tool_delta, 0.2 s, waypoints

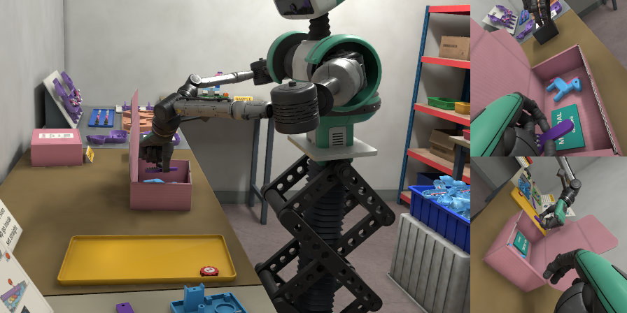R -190 355 1635, -34 89 -32, 1 -34 -94, 50, tips 15 14 124, 24 79 125, 7 80 126, -10 40 66, -21 39 59. L -173 394 1307, 2 100 0, 44 -1 -90, 4, tips 18 -33 106, 18 -59 108, 6 -45 63, -10 -43 56, -22 -42 51. Base. Camera 495, 2 25 97, 100 -6 0

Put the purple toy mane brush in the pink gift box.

R500500500500500500499t500500500i500500500r500500500l501500500 L507461510501499484496t500495498i501506497m500500500r500500500l500500500 B500500500
